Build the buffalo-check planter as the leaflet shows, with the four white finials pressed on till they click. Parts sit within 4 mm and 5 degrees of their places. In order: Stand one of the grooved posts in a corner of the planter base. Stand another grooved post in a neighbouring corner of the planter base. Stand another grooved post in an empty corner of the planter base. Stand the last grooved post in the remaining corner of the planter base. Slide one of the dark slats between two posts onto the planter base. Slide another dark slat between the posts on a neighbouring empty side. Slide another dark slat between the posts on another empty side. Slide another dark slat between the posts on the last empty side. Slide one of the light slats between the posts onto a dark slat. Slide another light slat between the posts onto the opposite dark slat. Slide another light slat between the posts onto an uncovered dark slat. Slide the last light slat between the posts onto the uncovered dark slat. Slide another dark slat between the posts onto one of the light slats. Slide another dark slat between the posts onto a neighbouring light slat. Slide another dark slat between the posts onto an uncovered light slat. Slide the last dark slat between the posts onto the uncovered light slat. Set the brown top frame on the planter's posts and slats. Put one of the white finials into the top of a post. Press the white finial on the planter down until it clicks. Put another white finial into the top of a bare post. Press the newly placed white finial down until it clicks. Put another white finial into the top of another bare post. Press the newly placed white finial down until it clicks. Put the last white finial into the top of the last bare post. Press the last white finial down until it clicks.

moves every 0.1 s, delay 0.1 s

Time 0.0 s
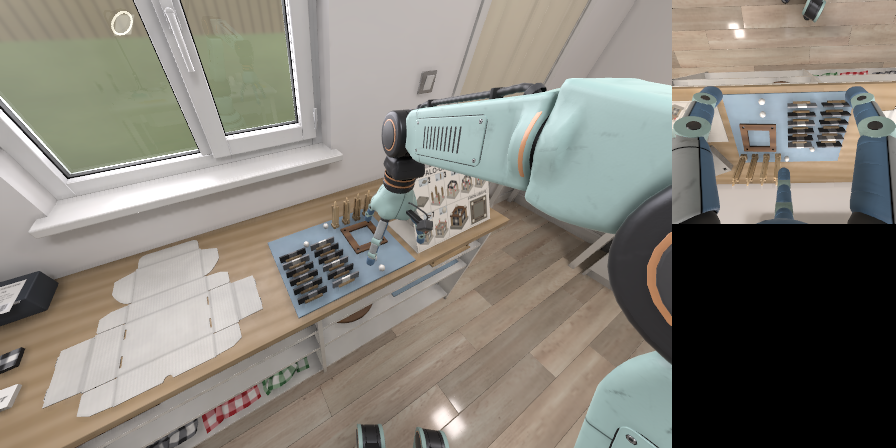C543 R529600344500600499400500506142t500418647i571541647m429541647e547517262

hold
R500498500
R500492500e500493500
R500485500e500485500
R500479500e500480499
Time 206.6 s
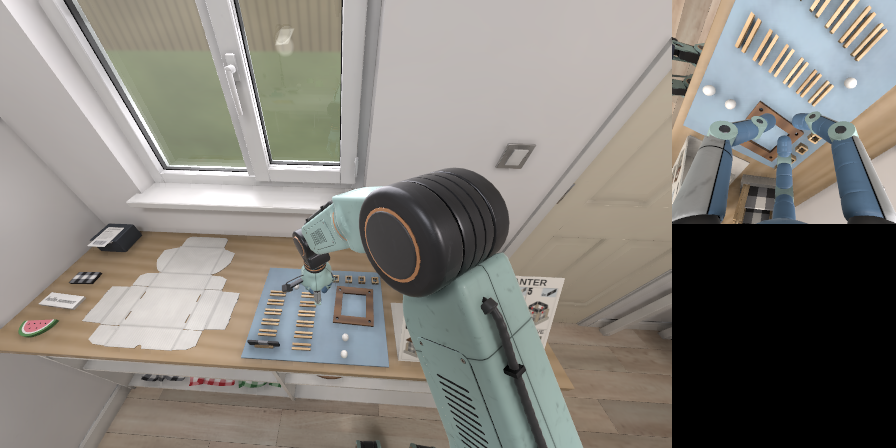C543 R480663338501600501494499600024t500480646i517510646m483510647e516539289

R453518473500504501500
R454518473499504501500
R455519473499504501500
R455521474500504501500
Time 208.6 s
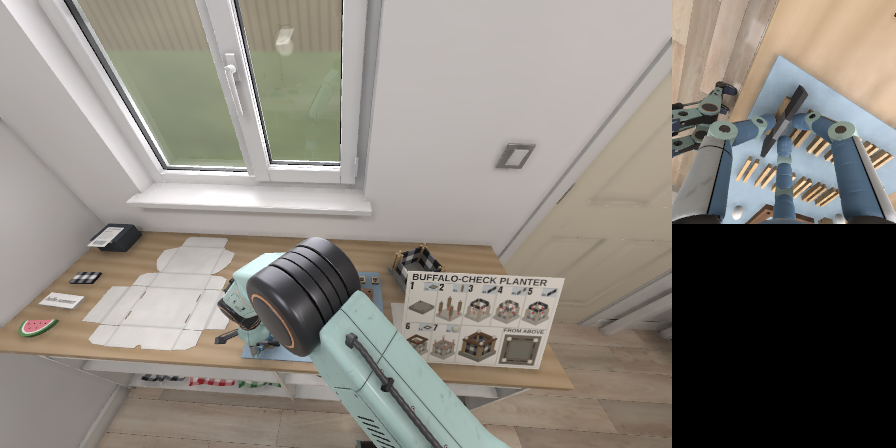C543 R442689316500600500505500600024t500480646i517510646m483510647e490560286

hold
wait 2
Rt500505500i496498500m505497500
hold
Rt500505500i496498500m505497500
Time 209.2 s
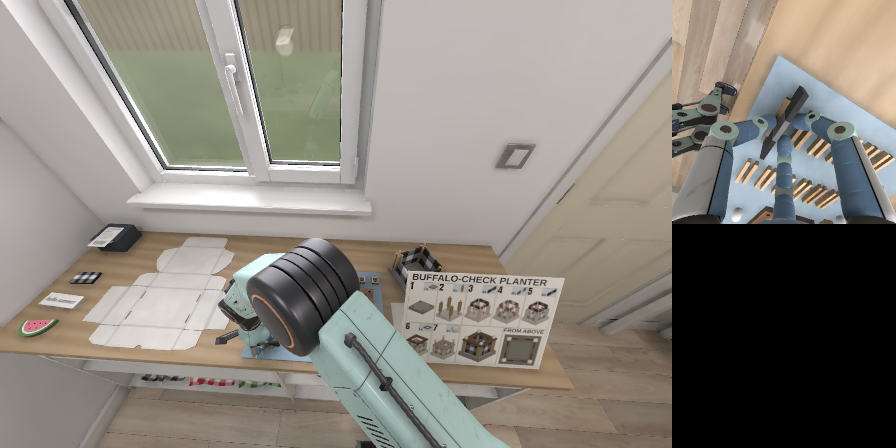C543 R442689316500600500505500600017t500484647i515509647m486509647e490560286

Rt500505500i496498500m505497499
Rt500505500i496498500m505497500
Rt500505500i496497500m505497500
Rt500499500i496497500m500499500
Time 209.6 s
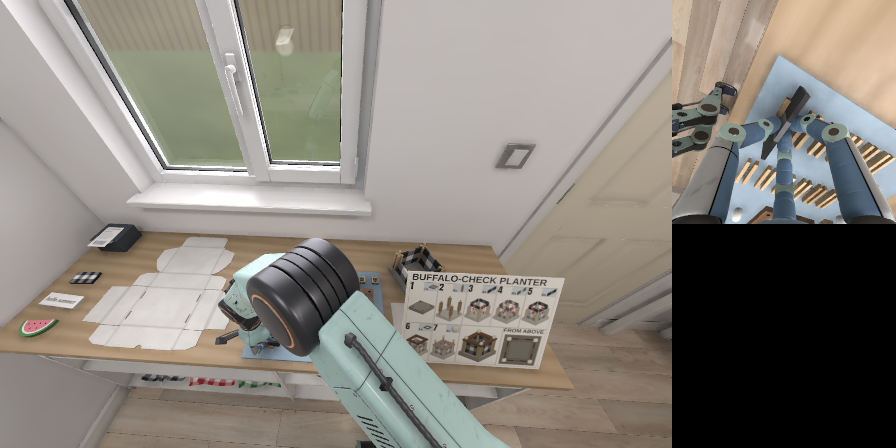C543 R442689316500600500505500600009t500488647i511507647m490507648e490560286

Ri495497500
Ri495496499
Rt500510496i491494495m510494495
Rt500525485i476485479m528484479
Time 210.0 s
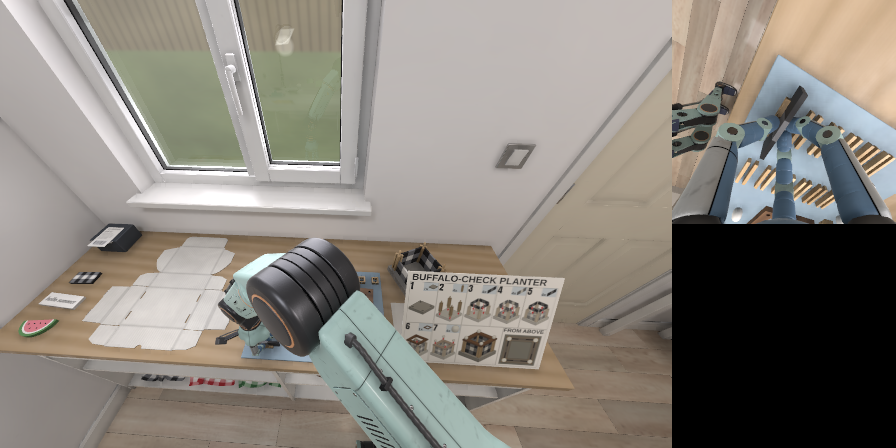C543 R442689316500600500505500600006t500486647i506505647m491506646e490560286

Rt500536473i465478461m538477460
Rt500538469i463476454m539476453
Rt500536471i463477455m538477455
hold
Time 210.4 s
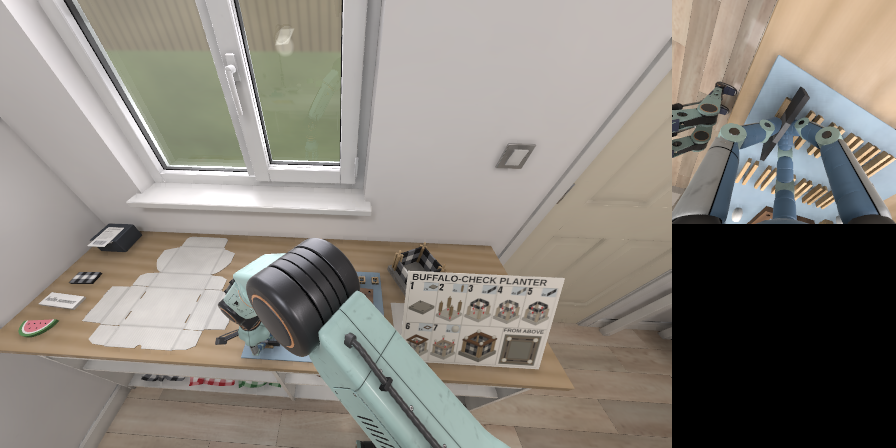C543 R442689316500600500505500600000t500489646i505504645m495505645e490560286

hold
R501491501
R504481502500501500500
R514474507500503500500
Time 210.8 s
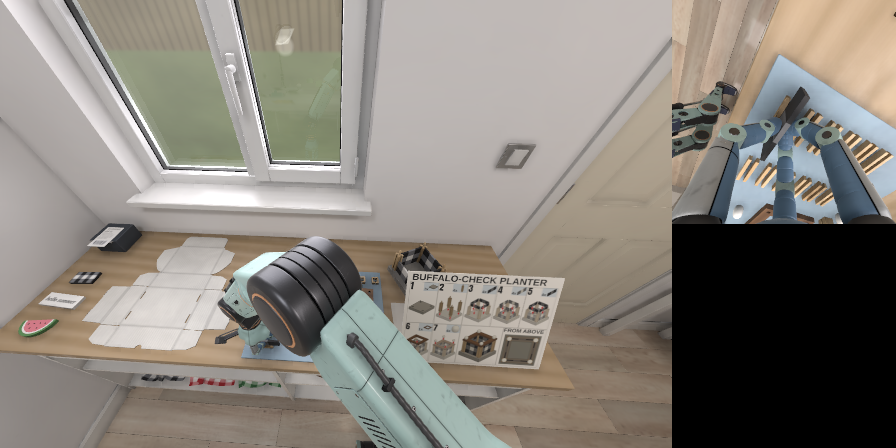C543 R443685316500600500506500600000t500489645i505505645m496505645e491557285

R527472513500506500500
R537474517500510500500
R543477520499512499500
R545481521499513499500
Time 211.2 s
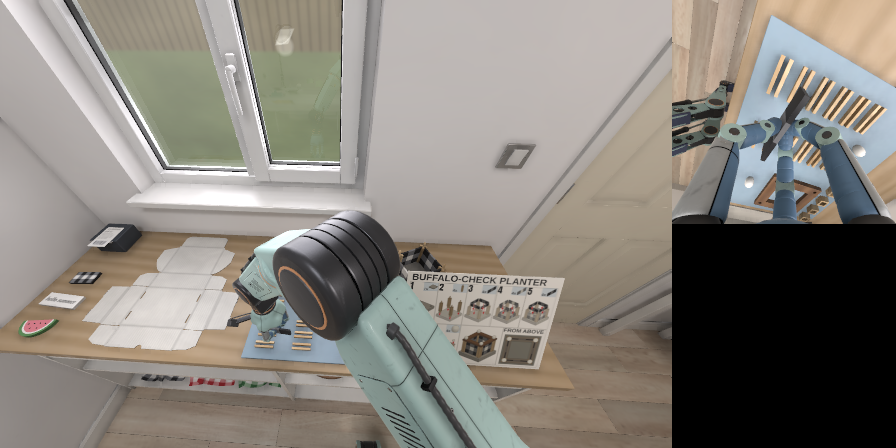C543 R457674323499600500519500598000t500489645i505505645m496505645e502547287

R546483522500513500500
R547485522500513500500
R546486522500513499500
R547487522500514499500
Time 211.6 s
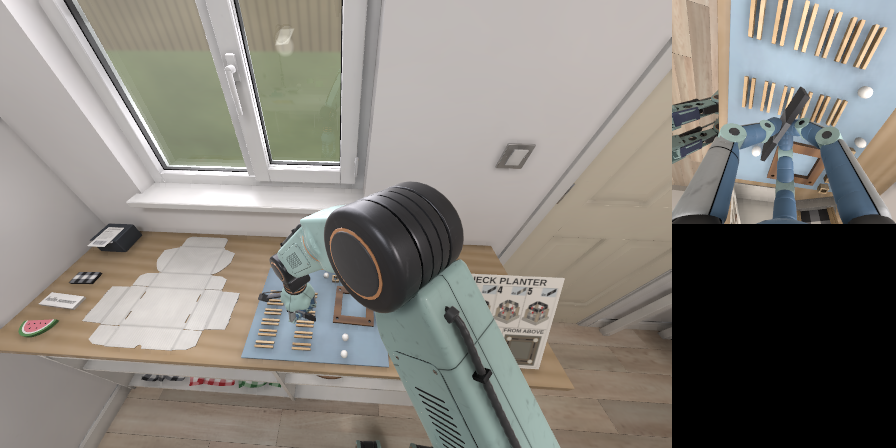C543 R477668332499600500538500592000t500489645i505505645m496505645e515540289

R547488522500513499500
R547489522499513500500
R547489522499513500500
R547489522500513499500
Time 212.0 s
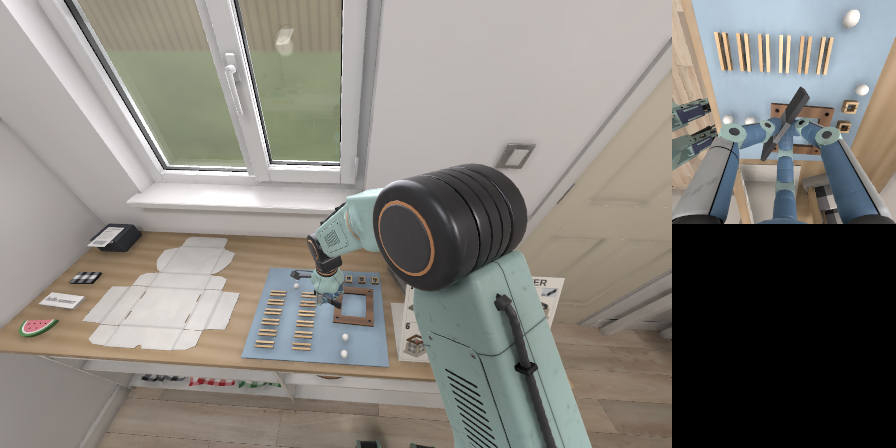C543 R497663342499600499556502583000t500490645i505505645m496505645e527536291

R548490522500514499500
R547491522500514499500
R547492522500513499500
R548492523500513500500
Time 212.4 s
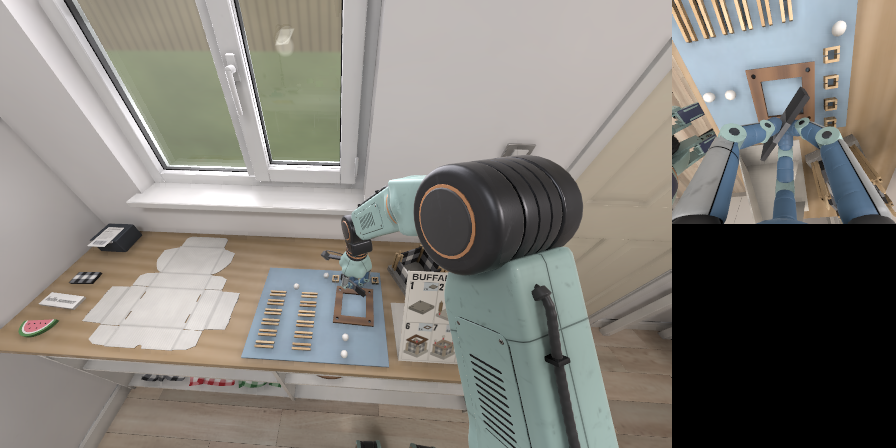C543 R518659352499600499571501570000t500490645i505505645m496505645e537535293

R548493523500513500500
R548494522500513499500
R548494522500513499500
R548494522500513499500
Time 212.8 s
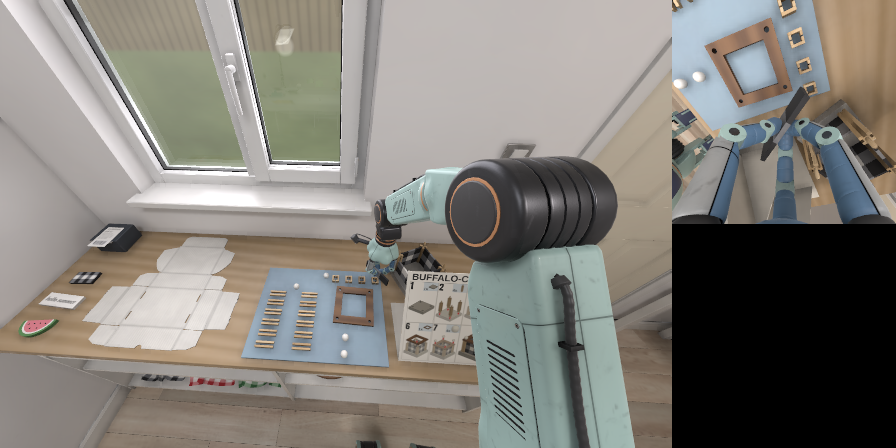C543 R539656361499600499584502554000t500490645i505505645m496505645e547537296

R547495522500513499500
R547497522500512500500
R545499521500510500500
R536503517500506499500
